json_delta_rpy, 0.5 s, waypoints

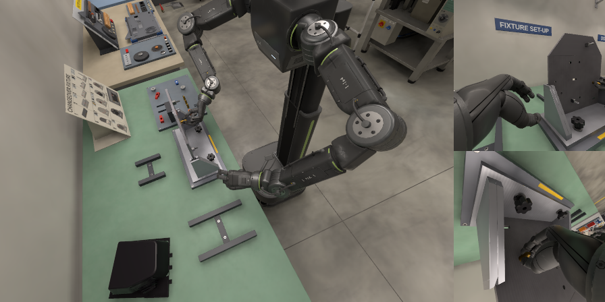R 514 -22 1017, 100 0 -4, -2 77 -64, 1, tips 12 31 104, 22 46 106, 5 44 104, -9 36 47, -18 35 43. L 447 314 1032, 30 -73 -61, -89 2 -46, 30, tips 12 -18 104, 20 -61 106, 5 -61 106, -8 -34 55, -18 -33 50. Base. Camera 518 687 1701, -13 -56 -82, -92 37 -11

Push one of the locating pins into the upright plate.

{"right": {"position": {"x": 8.5, "y": -1.6, "z": 1.9}, "rotation": {"roll": 0.0, "pitch": 0.0, "yaw": 0.1}, "grip": 0.00, "thumb": {"thumb_x": 3.1, "thumb_y": 16.0, "thumb_z": -6.3}, "index": {"index_x": -3.7, "index_y": -10.5, "index_z": -4.1}, "middle": {"middle_x": -0.2, "middle_y": -6.1, "middle_z": -3.7}, "ring": {"ring_x": 0.3, "ring_y": -0.1, "ring_z": 0.0}, "little": {"little_x": 0.4, "little_y": 0.0, "little_z": 0.0}}, "left": {"position": {"x": -0.7, "y": 0.5, "z": 0.1}, "thumb": {"thumb_x": 0.1, "thumb_y": 0.3, "thumb_z": -0.6}, "ring": {"ring_x": 0.0, "ring_y": -0.1, "ring_z": -0.6}, "little": {"little_x": 0.2, "little_y": 0.0, "little_z": 0.1}}, "base": {"forward": -0.1, "left": 0.0, "turn_left": 0.0}}
